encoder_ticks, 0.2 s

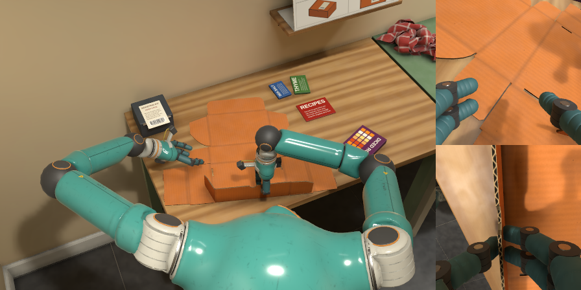R joints 78 25 -64 95 69 -95 69, 423 19 59, 3 2 -100, 98 21 3, 0, tips 0 -13 144, 12 1 145, -12 1 145. L joints 63 78 -76 94 144 -27 34, 523 248 61, 37 -68 -63, -73 -63 26, 60, tips 0 39 145, 12 -38 147, -12 -38 146. Torso joints 472. Base. Camera -506 47 1364, 64 7 -77, 9 -100 -2
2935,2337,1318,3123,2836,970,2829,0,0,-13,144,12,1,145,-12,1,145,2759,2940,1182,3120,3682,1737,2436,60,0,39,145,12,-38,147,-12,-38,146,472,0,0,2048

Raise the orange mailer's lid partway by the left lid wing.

2946,2298,1326,3004,2915,937,2761,0,0,7,134,12,-15,137,-12,-15,137,2789,2932,1168,3086,3671,1776,2741,52,0,38,145,12,-37,147,-12,-37,146,472,0,0,2048
